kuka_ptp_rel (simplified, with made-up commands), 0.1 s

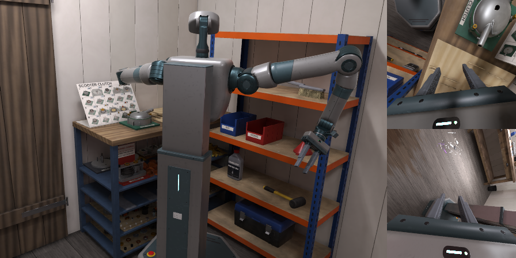R joints 11 111 -78 124 -72 62 -34, 16 -530 898, -64 30 -71, -31 74 60, 42. L joints 67 61 -57 107 -97 105 -130, 555 410 1019, 0 0 -100, -15 99 0, 70. Torso joints 752. Base. Camera -1478 -582 1470, 89 36 -28, 38 -92 4

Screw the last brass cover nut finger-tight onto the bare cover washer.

END
